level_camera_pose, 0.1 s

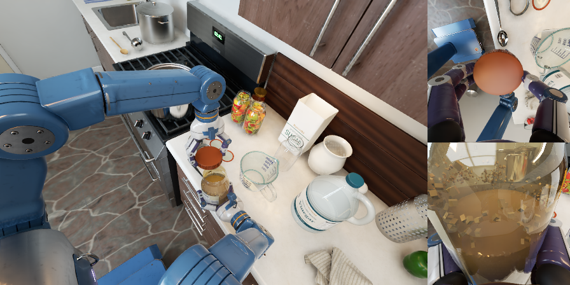R 42 657 313, -55 25 80, 82 0 57, 58, tips 0 -46 143, 12 30 145, -12 29 145. L 25 504 342, 10 98 -16, 94 -4 33, 73, tips 0 45 145, 12 -45 146, -12 -45 147. Camera 1681, 6 79 62, 100 -8 0
R511664328445525580582500557058t500500500i500500500m500500500 L506626335510598484594496533073t500500500i500500500m500500500

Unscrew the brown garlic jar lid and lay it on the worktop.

R511663326445525580582500557043t500533495i500474493m500473491 L500626346502600495599499511058t500460488i500534493m500535493
